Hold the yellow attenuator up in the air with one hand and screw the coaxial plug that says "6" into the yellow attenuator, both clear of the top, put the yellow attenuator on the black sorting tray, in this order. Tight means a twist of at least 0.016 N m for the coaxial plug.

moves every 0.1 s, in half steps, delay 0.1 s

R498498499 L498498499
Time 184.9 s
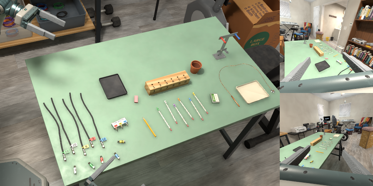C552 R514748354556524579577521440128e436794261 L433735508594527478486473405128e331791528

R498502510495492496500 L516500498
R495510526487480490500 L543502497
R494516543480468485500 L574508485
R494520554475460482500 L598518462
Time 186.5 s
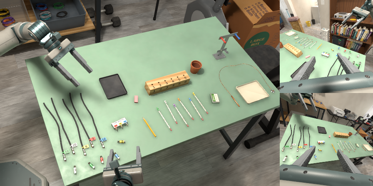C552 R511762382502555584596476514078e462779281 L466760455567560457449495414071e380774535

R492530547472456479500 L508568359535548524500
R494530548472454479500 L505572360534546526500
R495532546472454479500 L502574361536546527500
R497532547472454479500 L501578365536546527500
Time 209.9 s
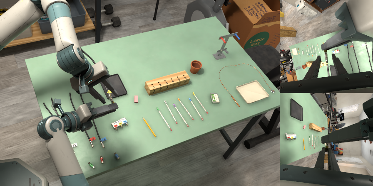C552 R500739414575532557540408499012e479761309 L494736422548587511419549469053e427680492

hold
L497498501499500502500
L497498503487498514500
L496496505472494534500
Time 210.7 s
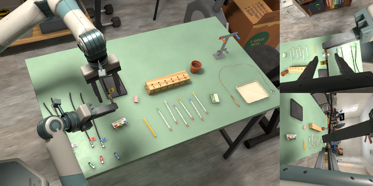C552 R500739414575532557540408499012e479761309 L494736423511598483412502452066e431690496

L501498498410462605500
L503500499410456605500
L503500499414452606500
L502502501417448608500
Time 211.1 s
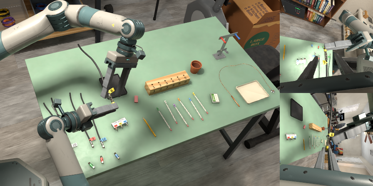C552 R500739414575532557540408499012e479761310 L494736423471572437442434452066e438710497

L500504500423446610500e495652541
L500504500428442613500
L499504502434440615500
L499504502439440619500
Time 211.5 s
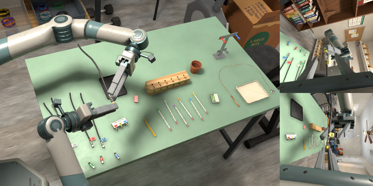C552 R500739414575532557540408499012e479761310 L495737423467520408504403478066e435733506

L497504501442442621500
L496506500447444625500e379604602
L495506498448450628500
L491508496448456628500
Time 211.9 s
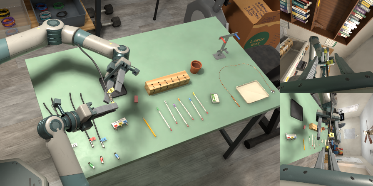C552 R500739414575532557540408499012e479761309 L495737424499478402564425516066e417751522

L491508491444462628500
L491504490440466626500
L491504485445474609500
L494504484458480586500
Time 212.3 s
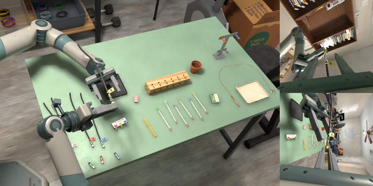C552 R499739414575532557540408499012e479761309 L495737423539461417588489546066e400764530

L495504487473488556500
hold
L496500494493498512500
hold
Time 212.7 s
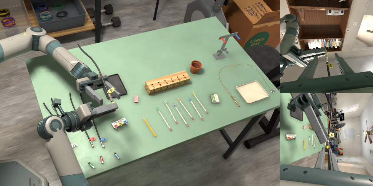C552 R500739414575532557540408499012e479761309 L495738422553463424585517551066e396773529

hold
hold
hold
hold
L499498497499502502460
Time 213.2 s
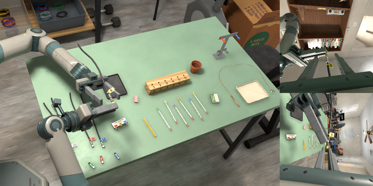C552 R500739414575532557540408499012e479761309 L494738421553463424585517550066e396773529

L501496498499502502460
L503496499504506491460
L501496498511508474482
L500496500523512453500
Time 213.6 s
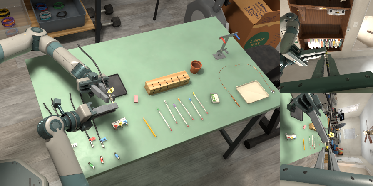C552 R500739414575532557540408499012e479761309 L495738421550462422586514548010e397770529

L500498500533516436500
L500498500539518426500
L501498498543518423500e565432481
L501498498543518423500
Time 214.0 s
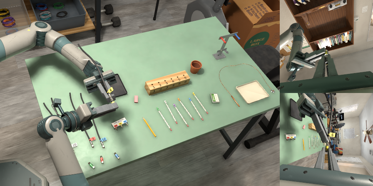C552 R500739414576532557540408498012e479761310 L495738422528463411588473539010e405760528

L501498498542518420500
L501498498542518420500
L501496498542518420500
L501496498541518422500
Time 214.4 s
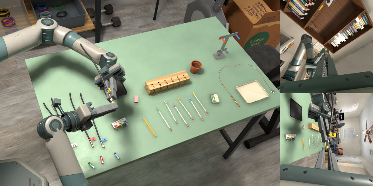C552 R500739414576532557540408498011e479761310 L496738422505478403570431519010e415751524

L499496497541518422500e555434465
L499496497539518421500
L499494497540518419500
L499494497542520420500
